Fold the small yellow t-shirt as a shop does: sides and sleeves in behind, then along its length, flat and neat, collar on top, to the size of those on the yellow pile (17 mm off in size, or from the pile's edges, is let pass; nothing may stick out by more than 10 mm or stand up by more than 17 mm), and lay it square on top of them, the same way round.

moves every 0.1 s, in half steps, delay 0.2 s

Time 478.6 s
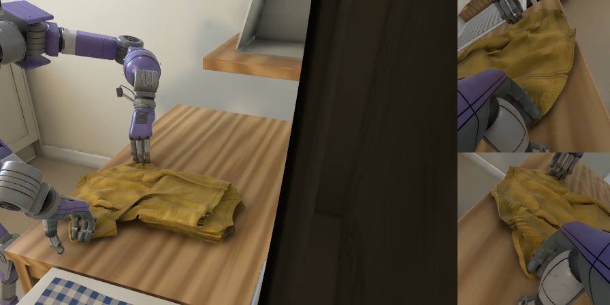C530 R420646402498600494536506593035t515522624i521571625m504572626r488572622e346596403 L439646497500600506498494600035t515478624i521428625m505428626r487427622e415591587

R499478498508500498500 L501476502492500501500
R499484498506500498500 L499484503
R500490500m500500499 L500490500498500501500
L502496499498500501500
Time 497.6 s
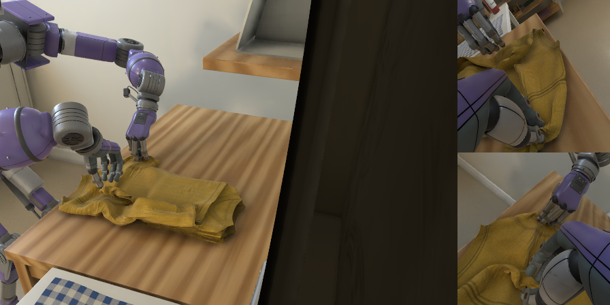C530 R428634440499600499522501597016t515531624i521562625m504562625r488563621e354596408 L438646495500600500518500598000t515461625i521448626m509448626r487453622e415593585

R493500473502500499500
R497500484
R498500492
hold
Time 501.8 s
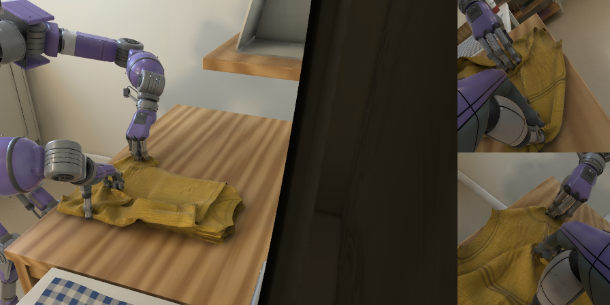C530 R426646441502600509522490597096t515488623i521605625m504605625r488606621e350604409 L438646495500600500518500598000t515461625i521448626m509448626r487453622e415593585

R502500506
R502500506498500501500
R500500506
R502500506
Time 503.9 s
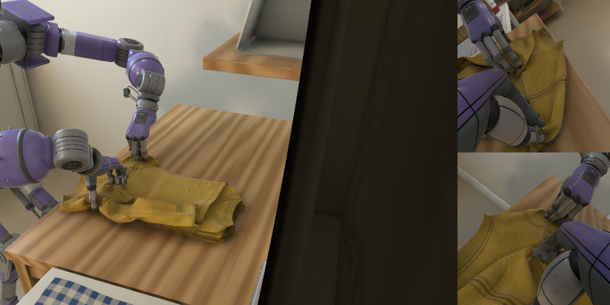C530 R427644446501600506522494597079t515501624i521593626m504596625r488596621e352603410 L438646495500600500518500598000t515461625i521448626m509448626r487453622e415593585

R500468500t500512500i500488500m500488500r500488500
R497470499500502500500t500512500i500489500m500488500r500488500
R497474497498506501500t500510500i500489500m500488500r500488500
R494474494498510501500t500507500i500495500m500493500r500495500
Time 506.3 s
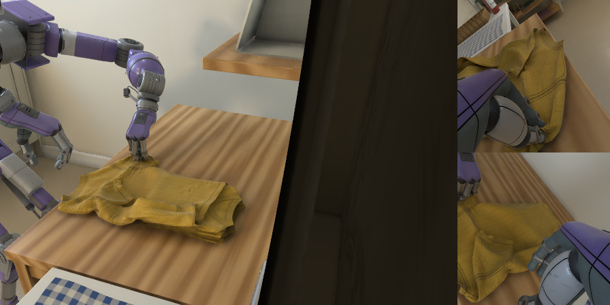C530 R406608423497600500598503519035t515522624i521572625m504572625r488573622e319584391 L438646495500600500518500598000t515461625i521448626m509448626r487453622e415593585

R490490489501516502500
R493494492501512502500
R496496495
R497498499500502500500
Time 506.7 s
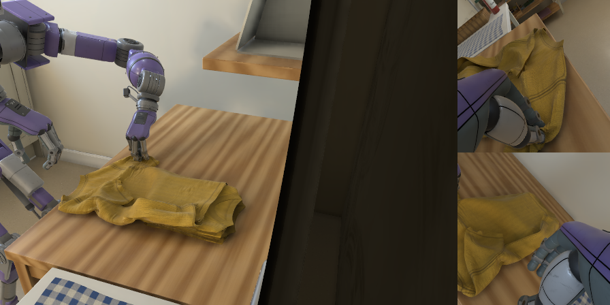C530 R403606420495600500600505506035t515522624i521572625m504572625r488573622e317582390 L438646495500600500518500598000t515461625i521448626m509448626r487453622e415593585

hold
hold
hold
L500496500
L500490500
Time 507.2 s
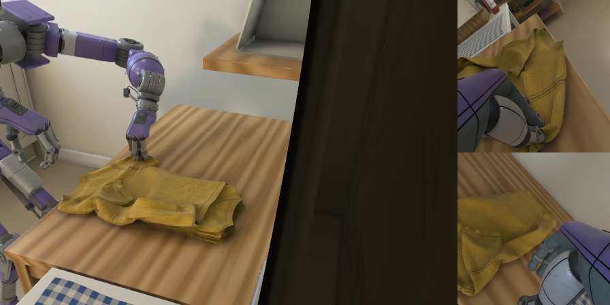C530 R403606420495600500600505505035t515522624i521572625m504572625r488573622e317582390 L438646495500600500518500598000t515461625i521448626m509448626r487453622e415593585

L500482500
L499476503
L499474503
L500472500
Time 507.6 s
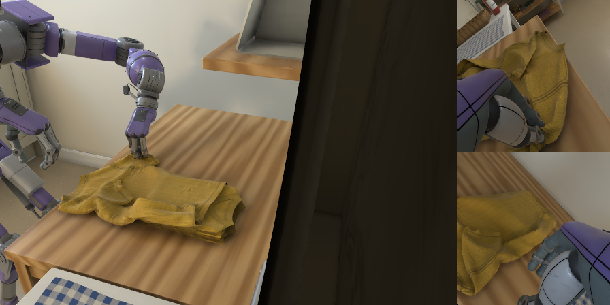C530 R403606420495600500600505505035t515522624i521572625m504572625r488573622e317582390 L438643495500600500518500598000t515461625i521448626m509448626r487453622e416592586

L500470494e506484494
L498468488502500499500e509480489
L493468479504502499500e511480482
L491468473504502499500
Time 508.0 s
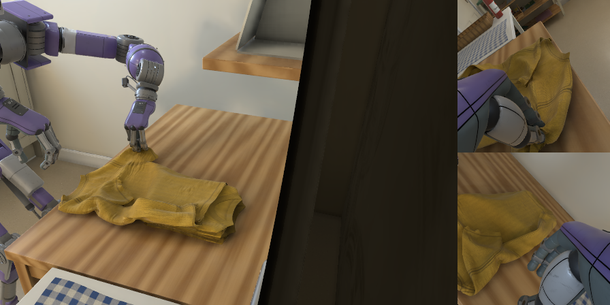C530 R403606420495600500600505505035t515522624i521572625m504572625r488573622e317582390 L438636494500600501518499598000t515460625i521448626m509448626r487453622e417589585

L492468469504502499500
L493470466504502499500
L493474466
L494476468503500501500
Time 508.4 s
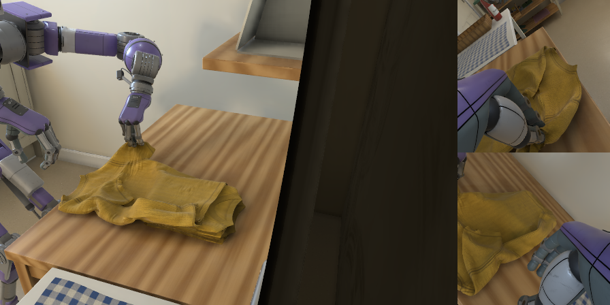C530 R403606420495600500600505505035t515522624i521572625m504572625r488573622e317582390 L436629487501600504520496598000t515460625i521448626m509448626r487453622e419585578

L492478469
L492480467502502499500
L492486467
L491492465
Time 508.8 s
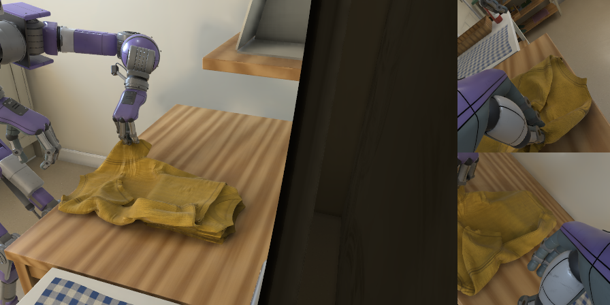C530 R403606420495600500600505505035t515522624i521572625m504572625r488573622e317582390 L435625481501600505520495598000t515460625i521448626m509448626r487453622e422583571

L492496463502500499500
L492502461
L490506461502500499500
L490508463e503494463
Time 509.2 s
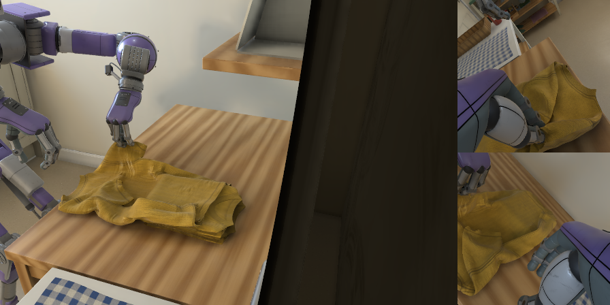C530 R403606420495600500600505505035t515522624i521572625m504572625r488573622e317582390 L433624472501600507521493598000t515460625i521448626m509448626r487453622e423583563

L490510463501502497500
L490510463
L491514465502500499500
L494516468502500499500
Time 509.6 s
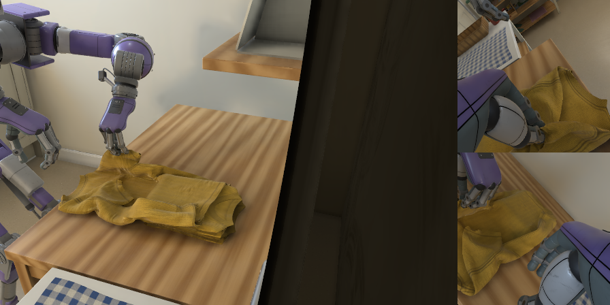C530 R403606420495600500600505505035t515522624i521572625m504572625r488573622e317582390 L431626464502600508522492597000t515460625i521448626m509448626r487453622e423582555

L495518470
L493520473502502499500
L494520475
L495520477
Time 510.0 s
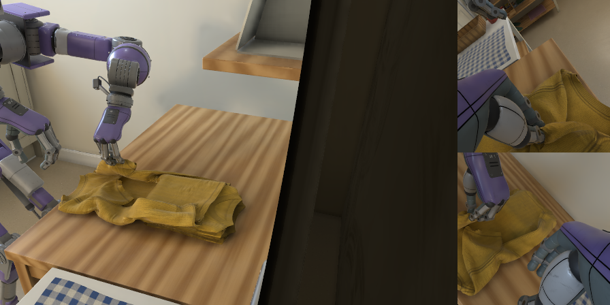C530 R403606420495600500600505505035t515522624i521572625m504572625r488573622e317582390 L429630458502600509522490597000t515460625i521448626m509448626r487453622e422584548

L493518479502500499500
L494518481
L495518483
L497518484502502499500
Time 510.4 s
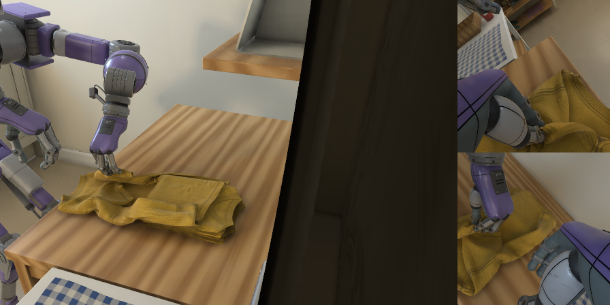C530 R403606420495600500600505505035t515522624i521572625m504572625r488573622e317582390 L428634453502599511522489597000t515460625i521448626m509448626r487453622e422586543

L498518488
L498516492
L499516496
L500516500
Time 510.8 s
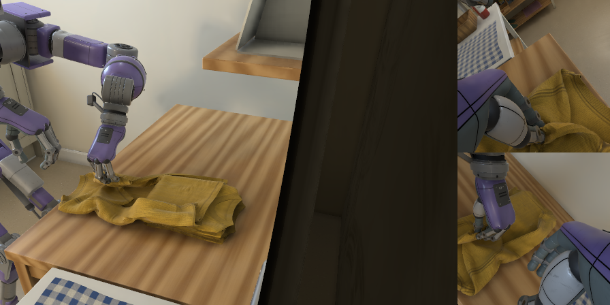C530 R403606420495600500600505505035t515522624i521572625m504572625r488573622e317582390 L427638450503599512523488597000t515460625i521448626m509448626r487453622e421587540

L501514502
L502510499
L502506499
hold
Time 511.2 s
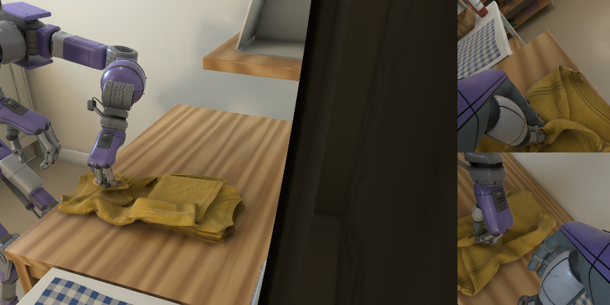C530 R403606420495600500600505505035t515522624i521572625m504572625r488573622e317582390 L428641450503599512523488597000t515460625i521448626m509448626r487453622e420589540

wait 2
L499500498
L498502494
L496504489
L496504487498500501500
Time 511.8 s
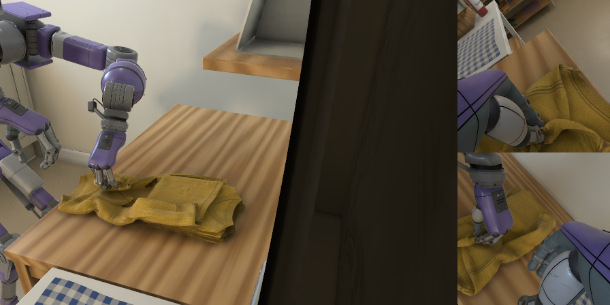C530 R403606420495600500600505505035t515522624i521572625m504572625r488573622e317582390 L428641450503599512523488597000t515460625i521448626m509448626r487453622e420589539

L496504487e499496490
L496504487498500501500
L496502489
L498502492
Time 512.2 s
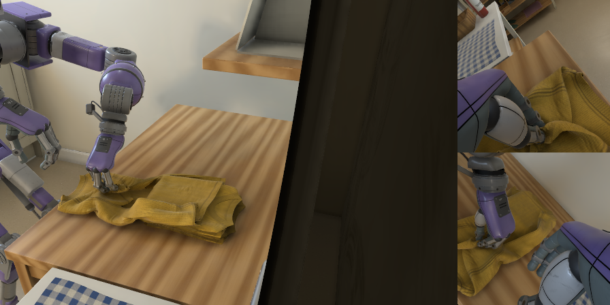C530 R403606420495600500600505505035t515522624i521572625m504572625r488573622e317582390 L427642447502599511523489597000t515460625i521448626m509448626r487453622e420589537

L499502496
hold
hold
hold
